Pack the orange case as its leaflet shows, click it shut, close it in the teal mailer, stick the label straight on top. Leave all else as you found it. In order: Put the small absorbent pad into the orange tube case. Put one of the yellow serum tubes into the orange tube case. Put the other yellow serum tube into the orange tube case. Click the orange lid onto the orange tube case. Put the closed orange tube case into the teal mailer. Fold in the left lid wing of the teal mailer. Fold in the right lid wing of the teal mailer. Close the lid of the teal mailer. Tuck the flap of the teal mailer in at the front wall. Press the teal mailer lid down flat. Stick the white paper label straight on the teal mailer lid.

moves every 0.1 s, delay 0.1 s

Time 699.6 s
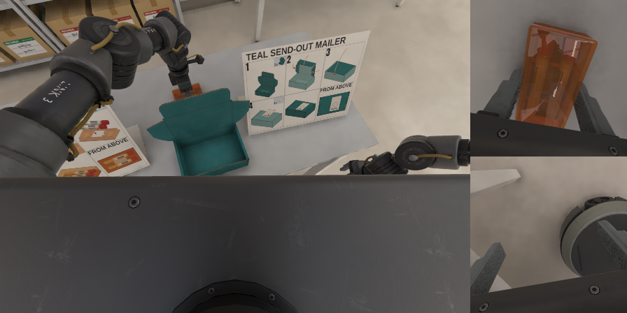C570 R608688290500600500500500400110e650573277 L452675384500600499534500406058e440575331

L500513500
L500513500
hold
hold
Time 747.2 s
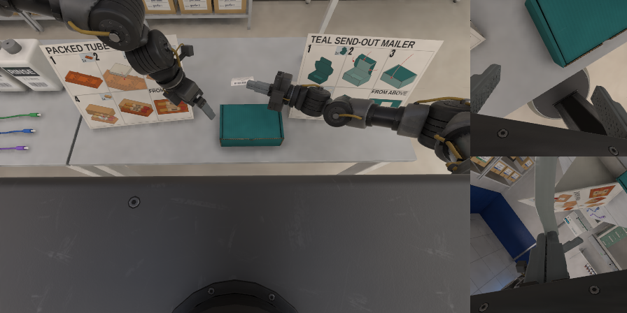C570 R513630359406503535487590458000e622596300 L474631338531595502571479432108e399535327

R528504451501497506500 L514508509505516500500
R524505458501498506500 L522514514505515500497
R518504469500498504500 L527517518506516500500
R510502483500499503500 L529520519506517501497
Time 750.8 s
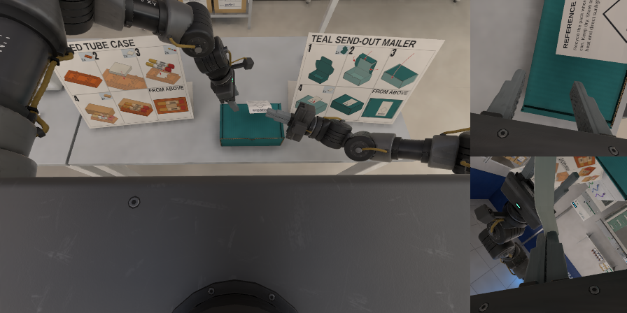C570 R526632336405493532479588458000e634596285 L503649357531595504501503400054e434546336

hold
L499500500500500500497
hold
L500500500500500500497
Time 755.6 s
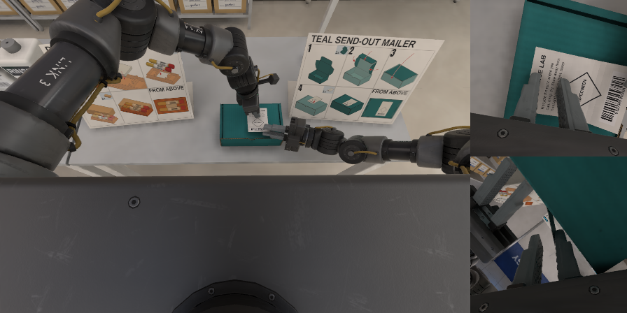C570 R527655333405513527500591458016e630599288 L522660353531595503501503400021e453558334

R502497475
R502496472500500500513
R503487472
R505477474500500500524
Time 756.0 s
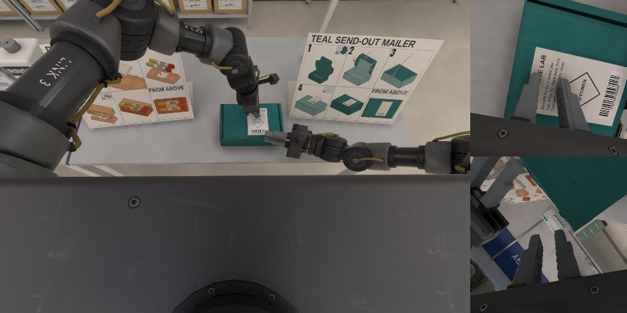C570 R527653325405513527500591458016e634598284 L522660353531595503501503400021e453558334

R506471478e518480491
R505474483 L500503500500500500503
R503482490 L500498496
L500492491500500500528
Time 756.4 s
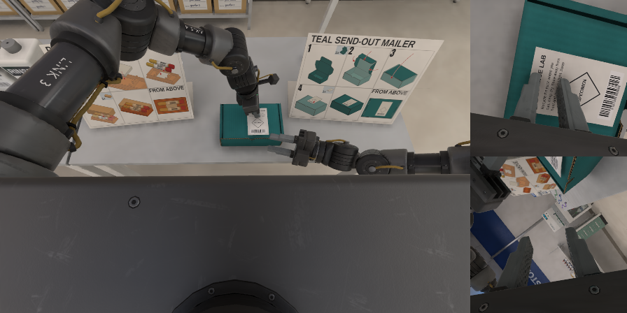C570 R529644316405513528501591458040e640592280 L522660353531595503501503400021e453558334

L500491480
L500494472500500500518
L500500469
L500504476
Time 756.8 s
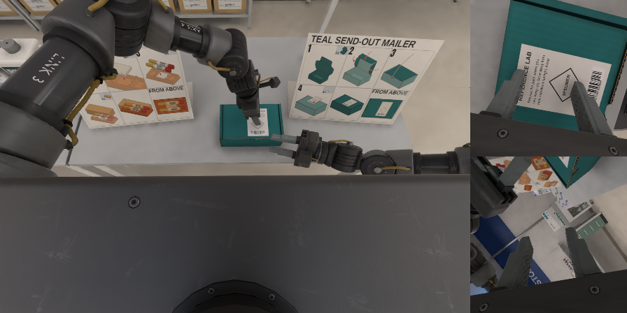C570 R529642314405513527501591458040e641591279 L522658347531595503501503400056e451556334

L500508486
L500511494
R500500500 L500509499
hold
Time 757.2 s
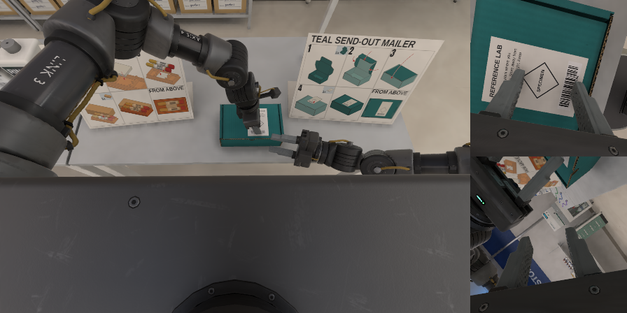C570 R529642314405513527500591458040e641591279 L522661340531595503501503400056e451558334

hold
hold
hold
hold
R509490497500500500537 L500494500
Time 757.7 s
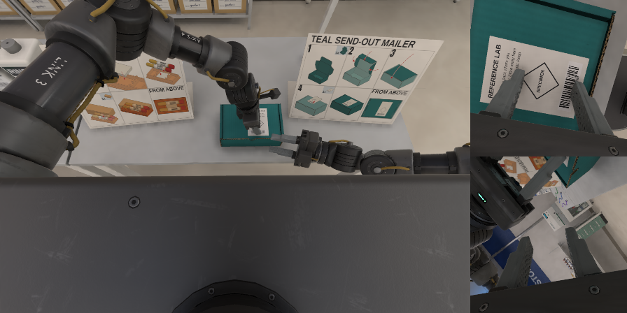C570 R529642314405513527500591458040e641591279 L523661340531595503501503400056e451558334

R517480494500500500540 L500483500500500500514
R522473492500500500540 L501467500
R519475492500499500540 L500458499500500500540
R513483494500499500540 L500452499500501500531
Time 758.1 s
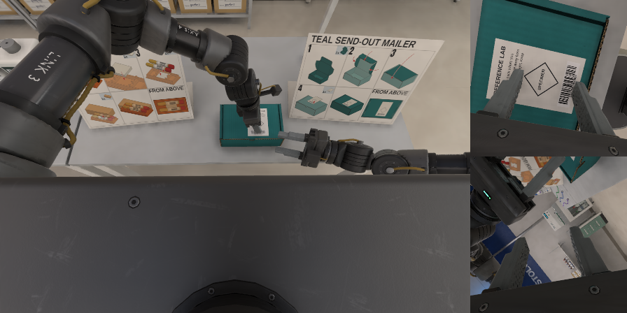C570 R534636312405513528501591458057e646585275 L523655340531595503501503400066e450554334

R505493498500500501539 L499455500500501500530
L500463501500500500500
L500474501
L500485500
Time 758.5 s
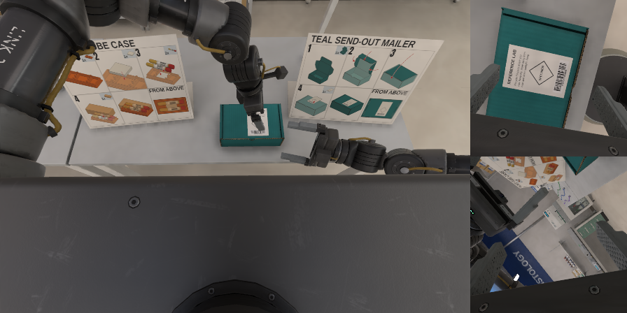C570 R538632311405513527500591458110e649581273 L523638340531595504501504400110e447542335

hold
hold
hold
hold
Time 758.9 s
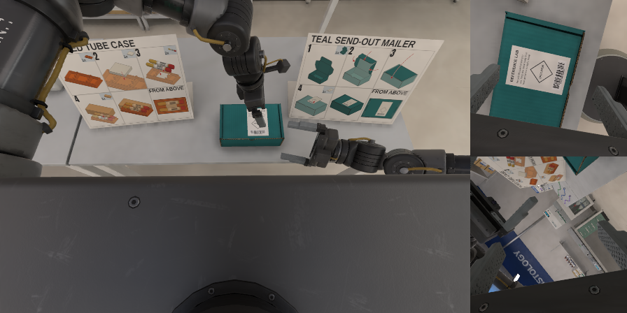C570 R538632311405513527500591458110e649581273 L523634340531595504501503400110e447539335

hold
hold
hold
hold
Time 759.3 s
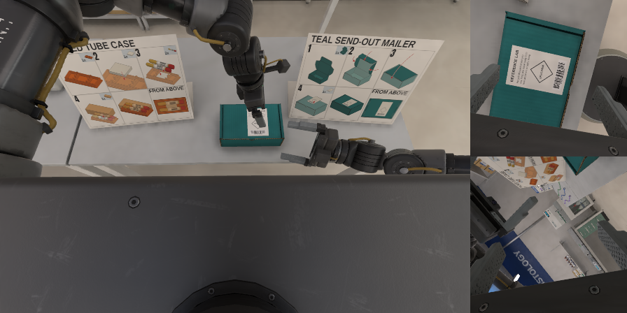C570 R538632311405513527500591458110e649581273 L523635340531595504501503400110e447539335

hold
hold
hold
hold
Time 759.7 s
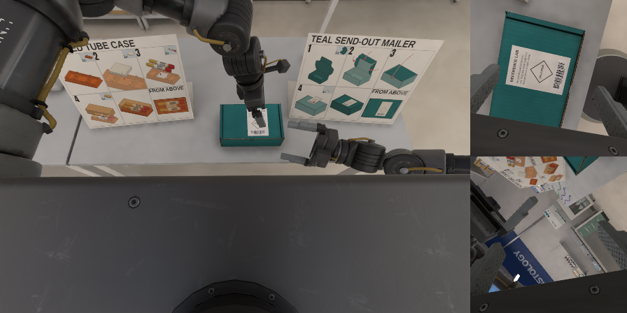C570 R538632311405513527500591458110e649581273 L523635340531595504501503400110e447539335

done
